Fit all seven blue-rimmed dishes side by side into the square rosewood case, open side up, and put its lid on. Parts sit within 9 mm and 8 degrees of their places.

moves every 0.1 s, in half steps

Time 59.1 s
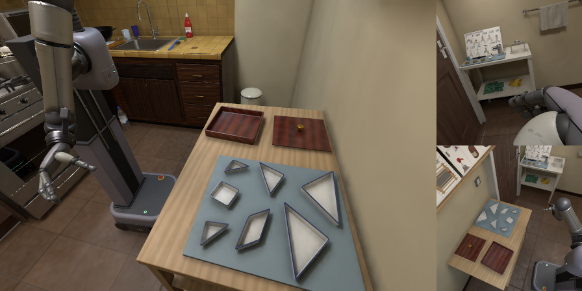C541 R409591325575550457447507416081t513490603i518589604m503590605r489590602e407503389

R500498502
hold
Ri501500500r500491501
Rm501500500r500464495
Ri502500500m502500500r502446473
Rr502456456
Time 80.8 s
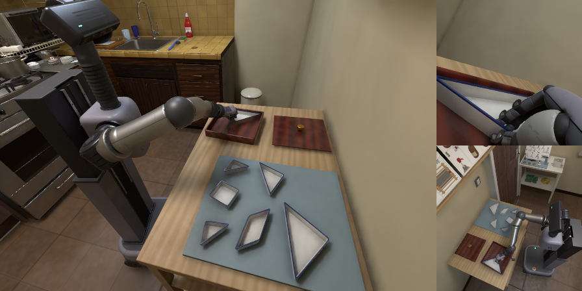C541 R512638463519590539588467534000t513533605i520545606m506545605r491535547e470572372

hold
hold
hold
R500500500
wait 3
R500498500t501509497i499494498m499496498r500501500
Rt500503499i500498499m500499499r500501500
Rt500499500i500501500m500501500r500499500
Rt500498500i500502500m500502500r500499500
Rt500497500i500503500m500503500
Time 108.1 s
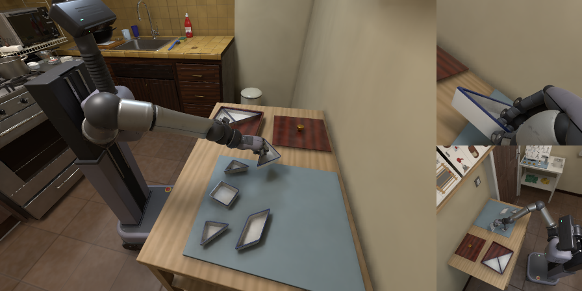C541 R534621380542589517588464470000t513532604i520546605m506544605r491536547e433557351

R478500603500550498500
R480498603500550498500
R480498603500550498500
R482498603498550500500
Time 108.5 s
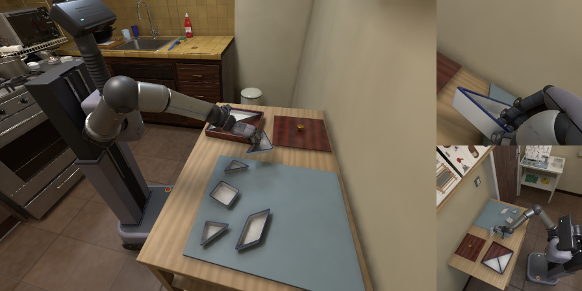C541 R531621395545589505577464447000t513532604i520546605m506544605r491536547e439553365

R482498603498550500500
R480500603498550500500
R480500603500550500500
R480500605500550500500
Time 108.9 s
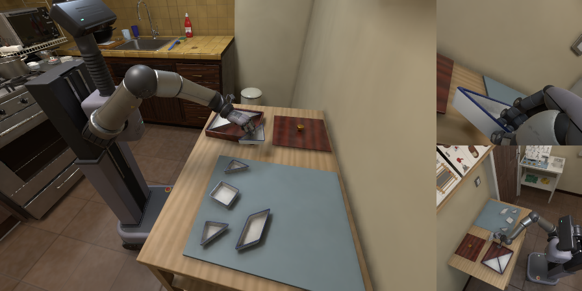C541 R529621411545589492560463429000t513532604i520546605m506544605r491536547e445553384

R482498605500550500500
R482500603500550500500
R483504597500546500500
R483510587500540500500
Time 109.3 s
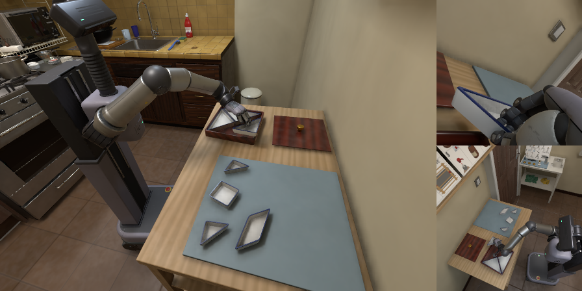C541 R527621426542589481539464416000t513532604i520546605m506544605r491536547e450560402

R486512571500532500500
R489512553500526500500
R492508532
hold
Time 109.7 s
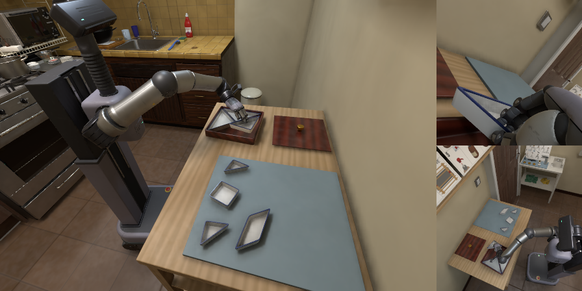C541 R525623434538589476528464411000t513532604i520546605m506544605r491536547e451568414

hold
hold
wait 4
R498498498
hold
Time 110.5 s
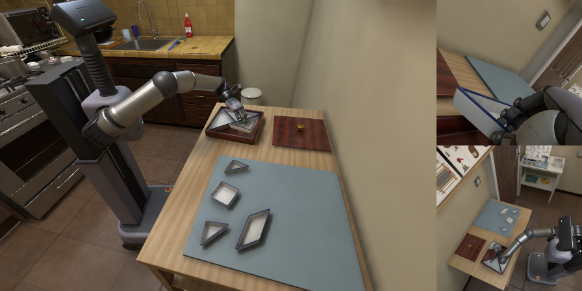C541 R525623434538589476527464411000t513532604i520546605m506544605r491536547e451569414

hold
Rt499510496
hold
hold
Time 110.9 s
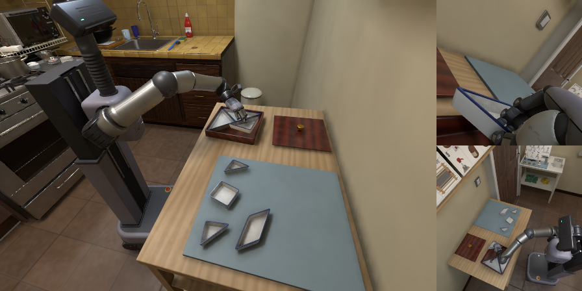C541 R525623434538589476527464411000t513533604i520546605m506544605r491536547e451569414

R498502498500496500500
R498508498500490500500e505496482
R496514498500482500500e508492468
R496518500500474500500
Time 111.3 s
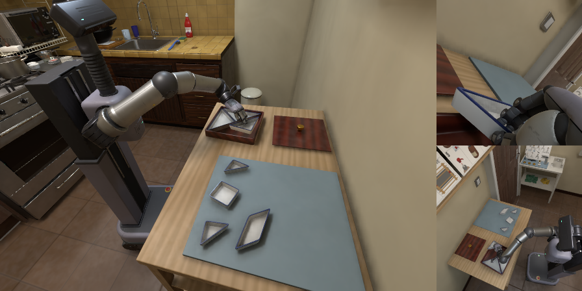C541 R525625434540589478532464413000t513533604i520546605m506544605r491536547e452569412

R496524500500476500500
R498530500500480500500
R498534500
R498536500
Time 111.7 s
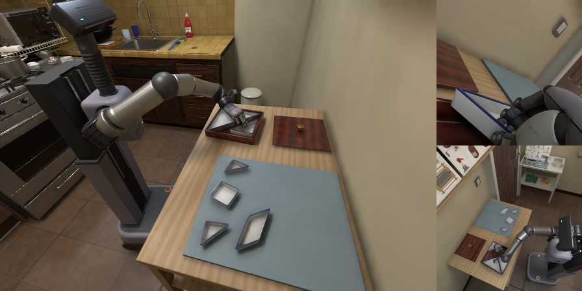C541 R525630434542589482541464416000t513533604i520546605m506544605r491536547e453568408

R498534498
R500532496
R500528494500502500500
R502524494500506500500
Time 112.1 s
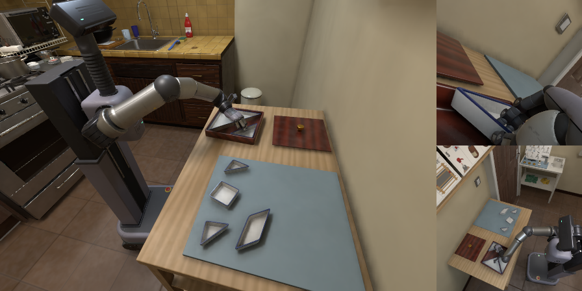C541 R525635433541589482541464416000t513533604i520546605m506544605r491536547e454570409

R502520496500510500500
R500516498500512500500
hold
R498504498
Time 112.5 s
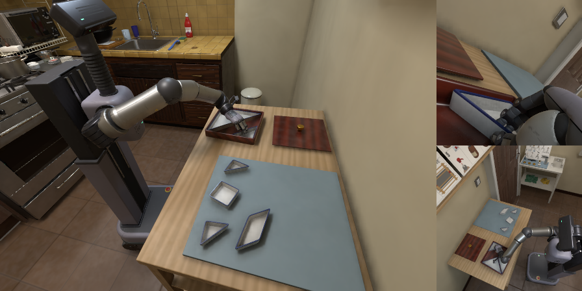C541 R525637433540589480537464414000t513532604i519545605m506544605r491536547e455573410

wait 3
Rt500505499i500498500m499497499
R498496500t499500500i499500500m500499500
Rt500499500i500502500m500502500
Rt500498500i500503500m500503500
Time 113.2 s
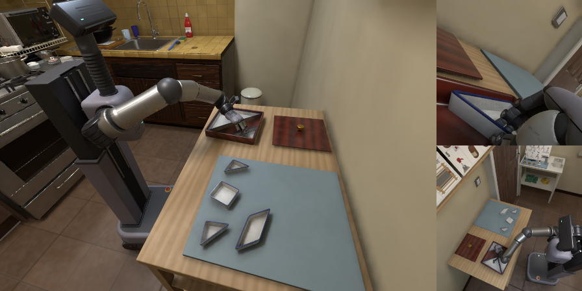C541 R525637432540589480536464414002t513530604i519546605m506545606r491536547e455574410

R500498500t500497500i500504500m500504500
Rt500495500i500505500m500508500r500499502
Rt500495500i500505501r500499504
Rt500497500r500499504
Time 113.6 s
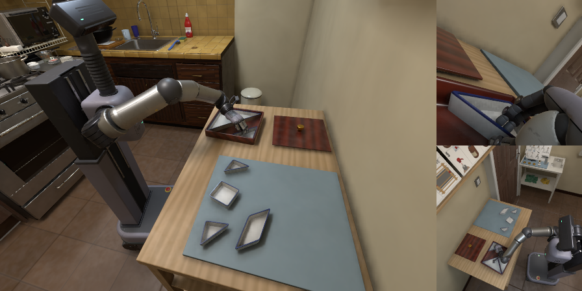C541 R525637432540589480536464414013t513526604i519551605m506552606r491535549e455574410

R498494500i501502500r500499505
R498474500r500499504
R498450496r500499504
R497424478500498500500i500501500
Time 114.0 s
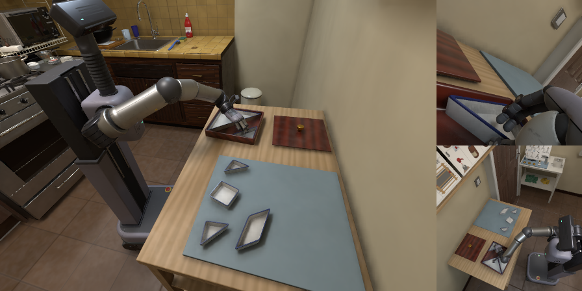C541 R525635432540589480536464414016t513525604i520553605m506554606r491534554e454572410

R493412454498494502500
R491424416498488502500
R488448383496482504500
R484472359496478504500
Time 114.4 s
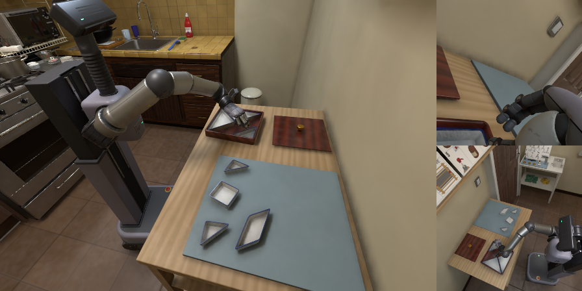C541 R525623422540589481541463416016t513525604i520554605m506554606r491534556e451561399

R484488349494478504500
R482496347494476504500
R482498347492478504500
R482500349492476504500
